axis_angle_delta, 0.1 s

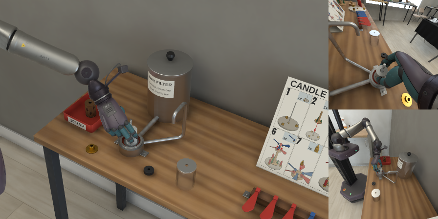R 550 -10 73, 43 -5 -90, -12 -99 0, 31, tips 15 21 124, 24 67 126, 6 67 125, -10 43 56, -22 42 51. Base. Camera 97 -1059 1133, 37 67 -64, 89 -45 3

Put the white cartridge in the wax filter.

position: 0.0 0.0 -0.1; rotation: 0.39 0.59 0.70 0.7; gripper: 1.6; thumb: 0.0 0.6 -0.1; index: -0.1 -0.4 -0.1; middle: 0.0 -0.2 0.0; ring: 0.0 0.0 0.0; little: 0.1 -0.1 0.1
base: 0.0 0.0 0.0
